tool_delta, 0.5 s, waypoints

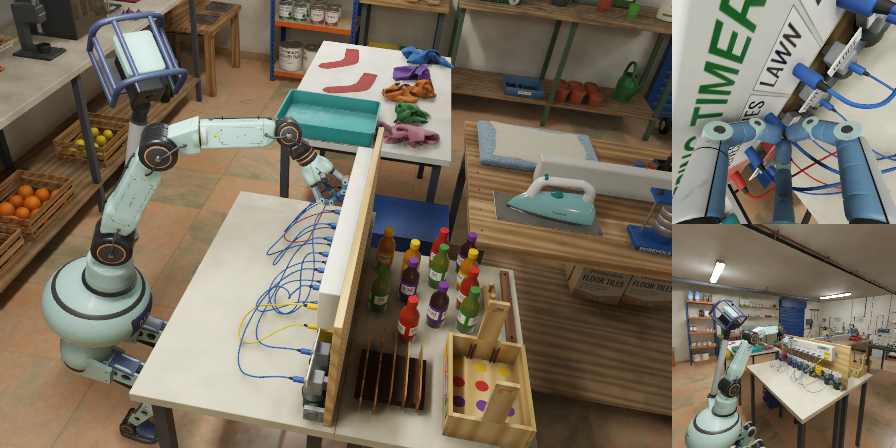R 78 935 1367, 62 78 -9, -77 62 12, 6, tips 0 -11 130, 10 5 132, -10 5 132. Base. Camera 1165, 5 60 80, 100 -8 0

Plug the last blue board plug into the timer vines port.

R500499499500500500514t500492503i506504501m495504501 B500500500
